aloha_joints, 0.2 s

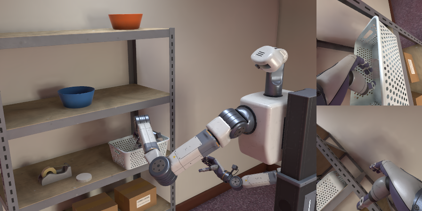R joints -7 6 -45 83 -138 -44 -146, 448 58 755, 61 78 11, 71 -61 34, 96, tips 15 -12 123, 21 106 124, 4 106 125, -13 107 122, -28 104 102. L joints 25 52 -10 101 61 -69 -44, 592 384 884, 35 28 -89, -62 78 0, 26, tips 15 -26 124, 23 -68 125, 6 -68 125, -10 -40 66, -21 -39 60. Torso joints 631. Base. Camera -802 1135 1562, 81 -52 -27, -54 -84 -2
[0.444, 0.905, -0.183, 1.771, 1.058, -1.204, -0.764, 0.28, 0.015, -0.026, 0.124, 0.023, -0.068, 0.125, 0.006, -0.068, 0.125, -0.010, -0.040, 0.066, -0.021, -0.039, 0.060, -0.114, 0.105, -0.780, 1.445, -2.403, -0.769, -2.540, 1.00, 0.015, -0.012, 0.123, 0.021, 0.106, 0.124, 0.004, 0.106, 0.125, -0.013, 0.107, 0.122, -0.028, 0.104, 0.102, 0.631, 0.000, 0.000, 0.000]

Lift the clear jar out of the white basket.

[0.425, 0.899, -0.185, 1.765, 1.049, -1.183, -0.772, 0.28, 0.015, -0.026, 0.124, 0.024, -0.068, 0.125, 0.006, -0.068, 0.125, -0.010, -0.040, 0.067, -0.021, -0.039, 0.060, -0.114, 0.105, -0.780, 1.445, -2.404, -0.769, -2.540, 1.00, 0.015, -0.012, 0.123, 0.021, 0.106, 0.124, 0.004, 0.106, 0.125, -0.013, 0.107, 0.122, -0.028, 0.104, 0.102, 0.631, 0.000, 0.000, 0.000]
